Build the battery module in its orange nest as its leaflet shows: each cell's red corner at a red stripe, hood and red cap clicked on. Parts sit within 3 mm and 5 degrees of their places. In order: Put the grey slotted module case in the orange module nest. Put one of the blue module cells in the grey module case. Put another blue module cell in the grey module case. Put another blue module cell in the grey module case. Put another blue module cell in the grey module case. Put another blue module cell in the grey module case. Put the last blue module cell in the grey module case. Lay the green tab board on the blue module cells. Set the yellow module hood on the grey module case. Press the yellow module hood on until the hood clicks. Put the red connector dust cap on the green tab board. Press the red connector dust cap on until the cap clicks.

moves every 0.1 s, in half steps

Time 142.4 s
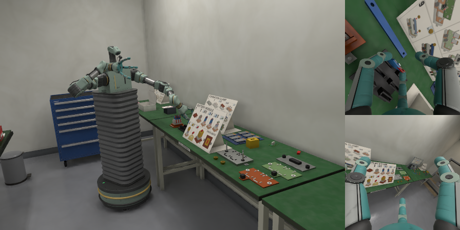C515 R422534749595507470470497405142t500418647i571541647m429541647e317567734 L531657824558577525571437530056t500540646i530483650m470483649e474591873

Li498501501
Li498501501m503501501
Li498501501m502502501
Li497502500m502502500
L498486504i497502500m503501500
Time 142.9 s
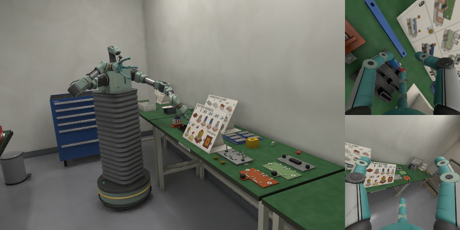C515 R422534749595507470470497405142t500418647i571541647m429541647e317567734 L531657824558577525571437530053t500540646i528484651m472485650e474591873

L498470504
L500448503i497501500
L498432504m503501500
L494426502499494498500
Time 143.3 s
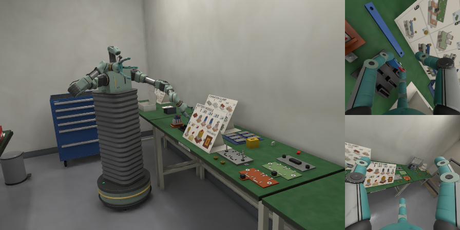C515 R422534749595507470470497405142t500418647i571541647m429541647e317567734 L531652824558577525571437530053t500540646i528485651m472484651e476588875

L486428495499486498500i497500500
L473442487498474497500
L461458481495464496500
L450472479495456496500
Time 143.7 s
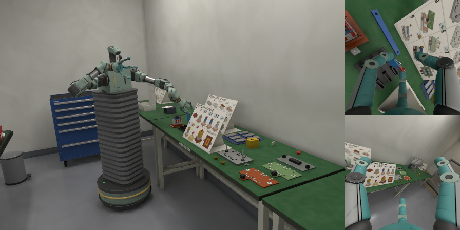C515 R422534749595507470470497405142t500418647i571541647m429541647e317567734 L528641822556577530566436539053t500540646i528484652m473485651e475584871

L443480480495454496500
L437486482495452496500
L431490484495452496500
L426492487495450496500
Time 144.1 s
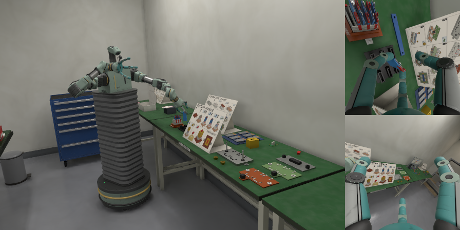C515 R422534749595507470470497405142t500418647i571541647m429541647e317567734 L519639818548577542552436557053t500540646i528484652m473485651e470583861

L422494488495450496500
L421496491493450498500
L418498493494452499500
L418498496494452499500
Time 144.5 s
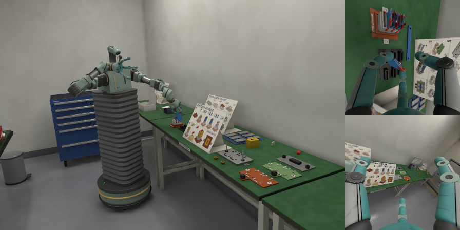C515 R422534749595507470470497405142t500418647i571541647m429541647e317567734 L506639816536578551533438571053t500540646i528484652m473485651e464583854

L416500497494450499500e474478467
L414502498493450500500e481474471
L415502503493450500500e489478478
L414504504494450502500
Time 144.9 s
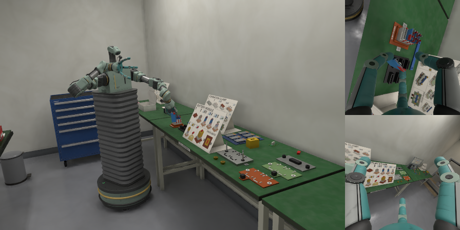C515 R422534749595507470470497405142t500418647i571541647m429541647e317567734 L492640815521580556512441580053t500540646i528484652m473485651e462579850

L416506507494450502500
L419506508494450502500
L423506510495450504500
L424508511494450505500
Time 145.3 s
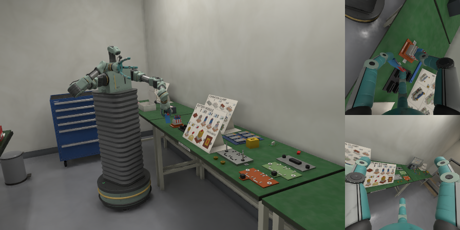C515 R422534749595507470470497405142t500418647i571541647m429541647e317567734 L478641816504582557489443582053t500540646i528484652m473485651e463577850

L427506512494450505500
L431506514494450505500
L435506516495452504500
L440506517496452505500
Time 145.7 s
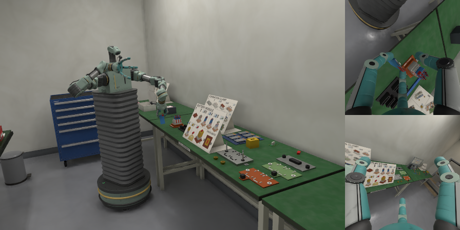C515 R422534749595507470470497405142t500418647i571541647m429541647e317567734 L466643817487584553468446578053t500540646i528484652m473485651e466575854

L444506519495452506500
L450504519495450506500e529516546
L457504522495450506500e531518552
L463502524496450505500
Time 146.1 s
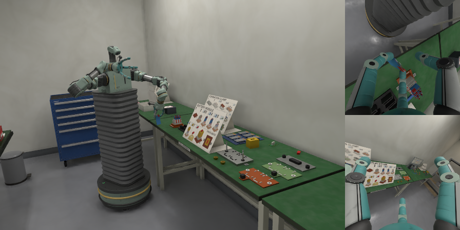C515 R422534749595507470470497405142t500418647i571541647m429541647e317567734 L457644819471584545449446567053t500540646i528484652m473485651e472577862

L471500524496450505500
L476500525496452505500
L483498527496452505500
L491496529498452507500
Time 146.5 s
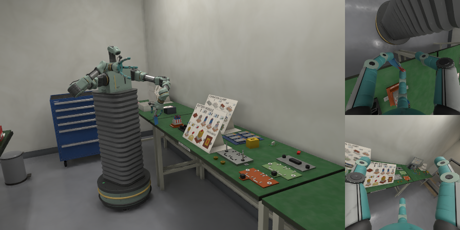C515 R422534749595507470470497405142t500418647i571541647m429541647e317567734 L453645822459584535435446554053t500540646i528484652m473485651e477578872

L501494532498450507500
L511490532498450507500
L519488533498450507500
L529486536498452507500
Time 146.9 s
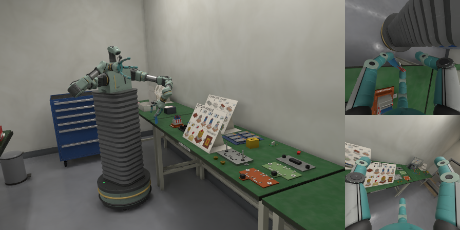C515 R422534749595507470470497405142t500418647i571541647m429541647e317567734 L453644827447583519424444532053t500540646i528484652m473485651e482579885

L537484537498452507500
L548480539498452507500
L558478539500452507500
L570474541500452507500
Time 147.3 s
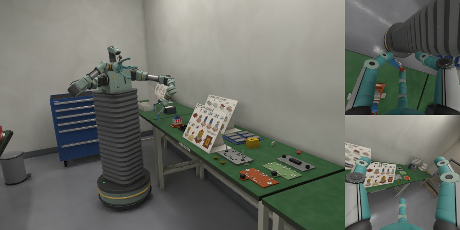C515 R422534749595507470470497405142t500418647i571541647m429541647e317567734 L460641832441581503420441511053t500540646i528484652m473485651e485578899

L580472541500452507500
L592466541500450507500
L604464543502452506500
L607462541502454506500
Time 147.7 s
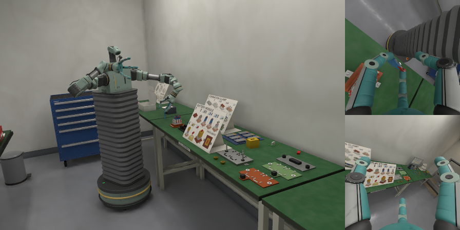C515 R422534749595507470470497405142t500418647i571541647m429541647e317567734 L475636838439578486422438488053t500540646i528484652m473485651e487575911

L603464539504460505500
L587468530502466503500
L568476525502476503500
L545482517501484502500
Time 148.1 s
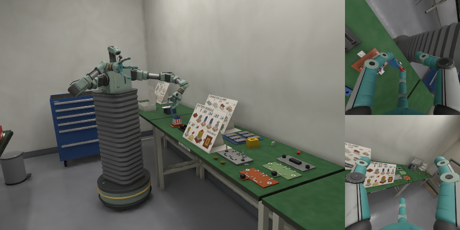C515 R422534750595507470470497405142t500418647i571541647m429541647e317567734 L489632842441577476428437473053t500540646i528484652m473485651e487572916

hold
L508494504
L501496502
hold
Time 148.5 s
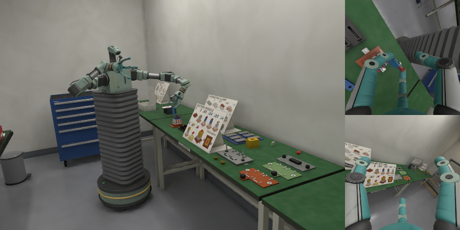C515 R422534750595507470470497405142t500418647i571541647m429541647e317567734 L494630844442577473430436469053t500540646i528484652m473485651e487572916

hold
hold
hold
hold
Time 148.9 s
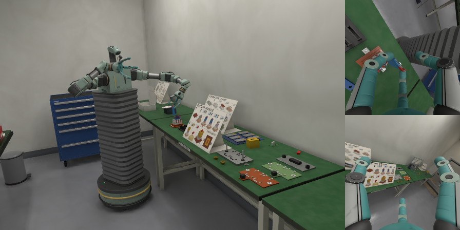C515 R422534750595507470470497405142t500418647i571541647m429541647e317567734 L494630844442577474429436469053t500540646i528484652m473485651e487572916

L497498500
hold
hold
hold
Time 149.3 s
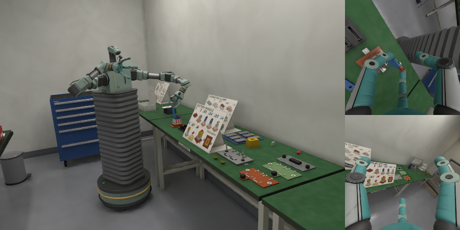C515 R422534750595507470470497405142t500418647i571541647m429541647e317567734 L494630843442577474429436469053t500540646i528484652m473485651e487572916

L497506500497500500500
L497516500493502498500
L495526506488502494500
L492530513481502491500
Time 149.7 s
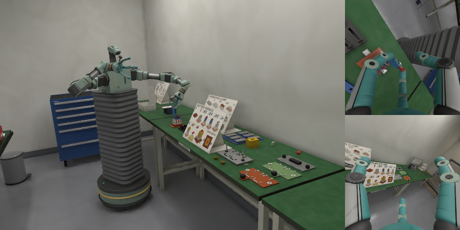C515 R422534749595507470470497405142t500418647i571541647m429541647e317567734 L493633843443577472429436472053t500540646i528484652m473485651e487573917

L491532519478500491500
L491532522477500489500
L491526519481500491500
L493520515485500493500
